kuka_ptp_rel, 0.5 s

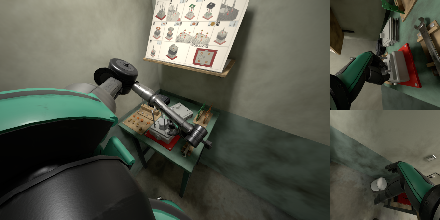R joints -3 78 49 114 84 -98 15, 378 -440 403, 0 0 -100, 100 0 0, 96, tips 15 -12 123, 21 106 124, 4 106 125, -13 107 122, -28 104 102. L joints 92 50 -122 125 41 -114 100, 348 310 84, -29 59 -76, -85 -53 -9, 5, tips 15 -32 124, 15 -62 126, 6 -43 72, -10 -42 63, -22 -40 58. Torso joints 315. Base. Head 45 39. Camera 86 60 552, 51 54 -66, 70 -71 -4

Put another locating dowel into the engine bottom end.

R: PTP_REL {A1 -0.06, A2 -0.07, A3 -0.05, A4 0.04, A5 -0.07, A6 0.05, A7 -0.01}
L: PTP_REL {A1 3.15, A2 1.03, A3 -0.04, A4 2.11, A5 1.97, A6 -1.00, A7 -0.92}
L: GRIP(5.7)
L: SET_middle({middle_x -0.1, middle_y -0.4, middle_z 1.5})
L: SET_ring({ring_x 0.0, ring_y 1.1, ring_z 1.0})
